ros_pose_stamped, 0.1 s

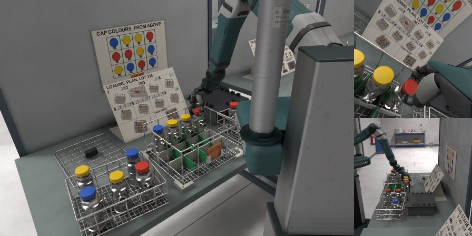R 531 313 905, -3 3 -100, 88 48 -1, 38, tips 16 20 124, 24 72 126, 7 73 125. Base. Camera -559 307 1443, 88 9 -46, 7 -100 -6
pose: {position: {x: 0.5310, y: 0.3128, z: 0.9051}, orientation: {x: -0.510, y: -0.860, z: -0.007, w: 0.019}}
gripper: {position: 0.0376}
thumb: {thumb_x: 0.0159, thumb_y: 0.0200, thumb_z: 0.1242}
index: {index_x: 0.0244, index_y: 0.0720, index_z: 0.1255}
middle: {middle_x: 0.0066, middle_y: 0.0731, middle_z: 0.1254}
base: {forward: 0.0000, left: 0.0000, turn_left: 0.000}

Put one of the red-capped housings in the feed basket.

pose: {position: {x: 0.5304, y: 0.3127, z: 0.9009}, orientation: {x: -0.509, y: -0.860, z: -0.008, w: 0.019}}
gripper: {position: 0.0228}
thumb: {thumb_x: 0.0178, thumb_y: 0.0429, thumb_z: 0.1182}
index: {index_x: 0.0228, index_y: 0.0610, index_z: 0.1232}
middle: {middle_x: 0.0062, middle_y: 0.0618, middle_z: 0.1219}
